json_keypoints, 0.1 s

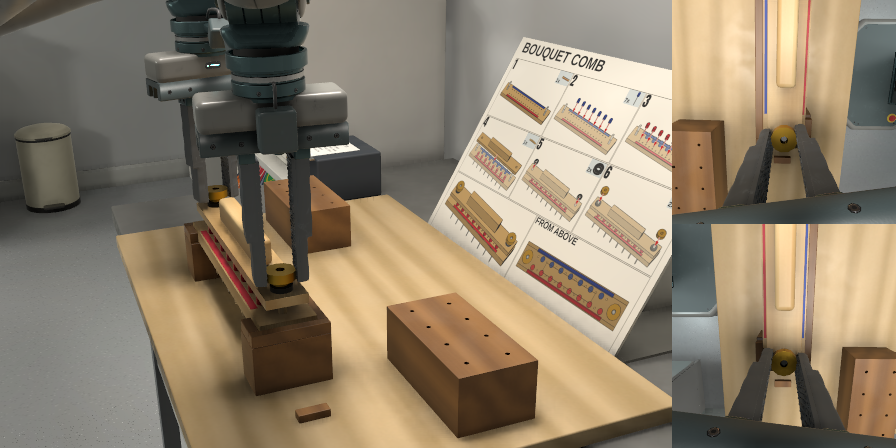R 478 -230 130, 0 0 -100, 99 -15 0, 27. L 482 36 129, 0 0 -100, -99 -16 0, 27. Camera 273 -921 441, 33 88 -35, 93 -37 -3
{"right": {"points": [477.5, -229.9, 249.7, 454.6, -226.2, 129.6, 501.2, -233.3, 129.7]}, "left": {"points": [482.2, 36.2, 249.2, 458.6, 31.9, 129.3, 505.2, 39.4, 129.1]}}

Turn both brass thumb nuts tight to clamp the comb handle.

{"right": {"points": [477.8, -230.4, 249.8, 468.0, -228.6, 129.8, 487.9, -231.8, 129.8]}, "left": {"points": [481.8, 36.9, 248.4, 472.2, 34.8, 128.4, 492.2, 37.8, 128.5]}}
